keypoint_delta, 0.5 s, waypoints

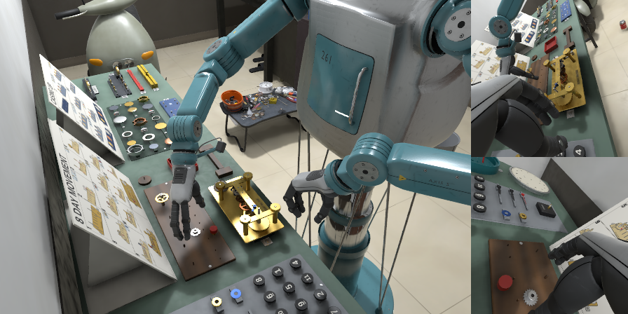R -131 658 652, 14 99 -9, -30 -5 -95, 96, tips 15 -12 123, 23 104 125, 6 106 125. L 133 567 567, 0 100 0, 81 0 -59, 26, tips 15 -27 124, 24 -68 126, 6 -68 125. Base. Camera 717, -2 59 81, 100 4 0

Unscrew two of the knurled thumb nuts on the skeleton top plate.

R515453512496498473496503529t500515501i501481500m500480500 L486509523494500487507500513t500502501i500498500m500498501 B500500500
